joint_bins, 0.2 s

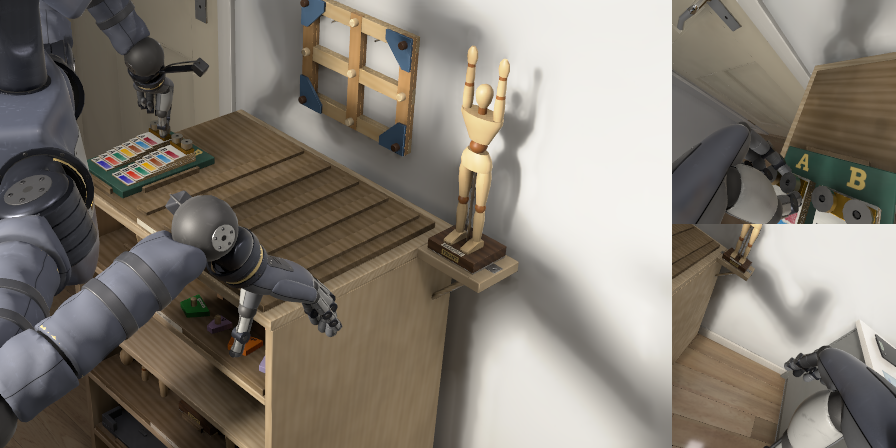R joints 107 108 -82 137 -83 73 -169, 341 -360 257, 0 0 -100, 94 34 0, 96, tips 15 -12 123, 21 106 124, 4 106 125, -13 107 122, -28 104 102. L joints 0 124 -51 126 44 -48 135, 286 581 78, 0 0 -100, -22 -97 0, 9, tips 15 -29 125, 15 -62 126, 6 -44 74, -10 -40 65, -22 -40 59. Torso joints 644. Base. Camera 126 -1454 1109, 21 82 -53, 97 -23 4

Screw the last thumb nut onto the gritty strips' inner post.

128 128 128 128 128 128 128 255 128 128 128 128 128 128 128 128 128 128 128 128 128 128 128 128 128 127 128 127 129 128 0 129 119 125 129 137 125 128 127 126 128 128 127 129 128 126 128 128 128 128
